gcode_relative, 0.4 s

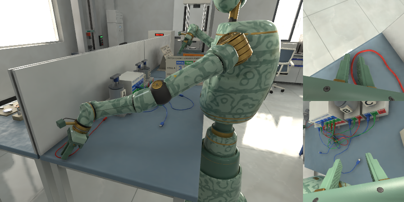R 352 -459 314, 35 55 -75, 26 -83 -49, 50. L 640 543 16, 42 42 -81, 73 -69 2, 16. Base. Camera 134 969 499, 28 -87 -40, -95 -31 1

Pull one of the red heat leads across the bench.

T2 G91 G1 X-0.1 Y0.2 Z2.9 A-0.2 B-0.3 C0.0 S0.0
M100 (base) 0.0 -0.2 0.0
